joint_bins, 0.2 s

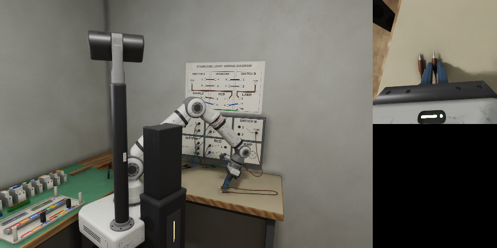R joints 124 43 92 7 66 -166, -200 -437 24, 29 24 -93, 62 -79 -1, 10. Torso joints 480. Base. Camera -730 605 556, 61 -78 -16, -79 -62 2

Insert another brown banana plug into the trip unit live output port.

126 123 123 137 135 143 0 128 128 128 128
